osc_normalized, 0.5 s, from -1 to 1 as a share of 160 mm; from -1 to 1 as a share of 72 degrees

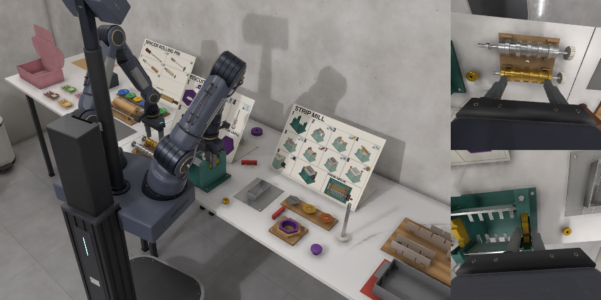R 318 -182 106, 0 0 -100, -21 -98 0, 21. L 398 169 65, 0 0 -100, 21 98 0, 79. Base. Camera -879 -945 1148, 71 41 -57, 50 -87 0

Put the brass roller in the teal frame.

[-0.016, -0.128, 0.300, 0.000, 0.000, 0.000, 0.52, 0.000, 0.000, 0.000, 0.000, 0.000, 0.000, -0.43, 0.000, 0.000, 0.000]
